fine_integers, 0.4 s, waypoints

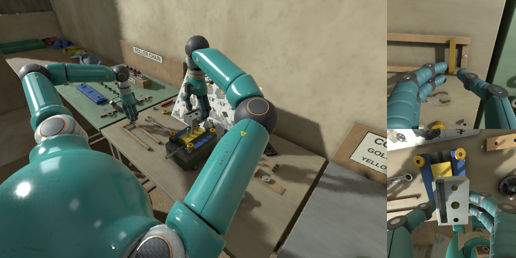R 483 78 1055, -1 0 -100, -11 -99 1, 43, tips 0 -29 144, 12 31 146, -12 31 146. L 413 461 885, 0 0 -100, 1 100 0, 16, tips 0 17 145, 12 -16 147, -12 -16 147. Base. Camera 27 -335 1453, 58 54 -61, 69 -72 2
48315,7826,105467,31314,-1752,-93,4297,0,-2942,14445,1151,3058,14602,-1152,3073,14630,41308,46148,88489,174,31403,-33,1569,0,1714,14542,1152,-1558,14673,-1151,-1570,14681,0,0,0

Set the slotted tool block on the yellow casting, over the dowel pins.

49211,10170,104726,31376,-248,45,2838,0,1044,12452,1152,-415,13298,-1152,-402,13328,41328,46028,88648,174,31397,-64,1585,0,1656,14528,1151,-1533,14664,-1152,-1560,14686,24,20,-1
